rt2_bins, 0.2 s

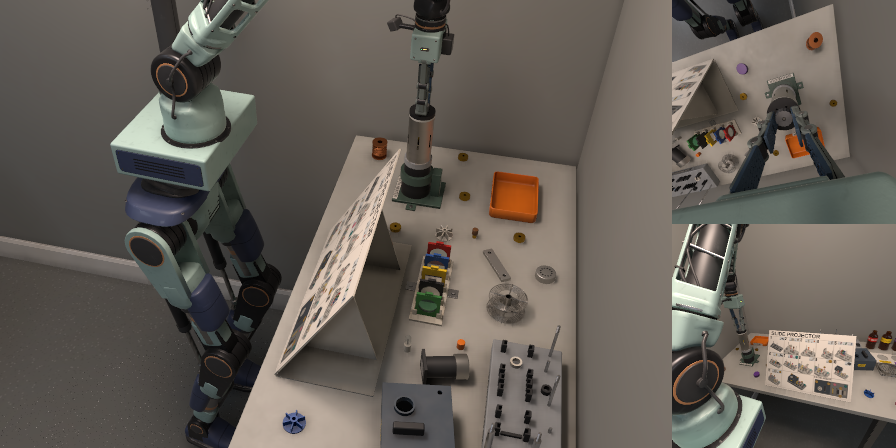R 476 238 263, 0 0 -100, -3 100 0, 27. Base. Camera 697 -1123 1109, -22 71 -66, 95 30 0

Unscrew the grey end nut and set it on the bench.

0 128 128 126 128 128 84 178 128 128 128
